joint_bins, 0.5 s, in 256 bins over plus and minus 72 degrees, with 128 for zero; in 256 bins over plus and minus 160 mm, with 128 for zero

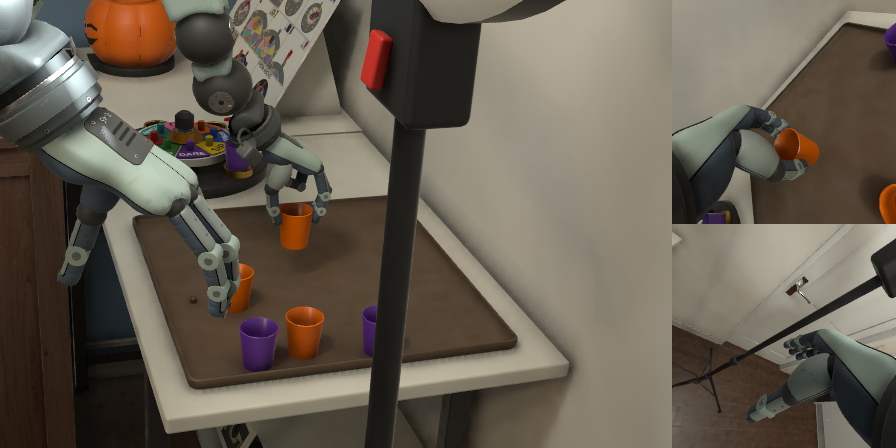R joints 156 -15 -73 107 -73 -24 -2, 426 -367 357, 0 0 -100, 100 0 0, 81, tips 13 -10 103, 18 89 104, 3 90 105, -11 90 102. L joints 147 8 3 132 25 18 28, 450 284 96, 0 -1 -100, -86 -51 0, 35, tips 13 -15 104, 20 -63 105, 5 -63 105, -8 -36 47. Torso joints 702. Base. Camera 583 -973 707, -6 90 -44, 99 9 6

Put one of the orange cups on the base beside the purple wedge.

128 128 128 128 128 128 128 255 128 128 128 128 128 128 128 128 128 128 128 128 145 159 91 125 109 130 77 64 128 128 128 128 128 128 128 128 128 128 128 128 128 128 128 128
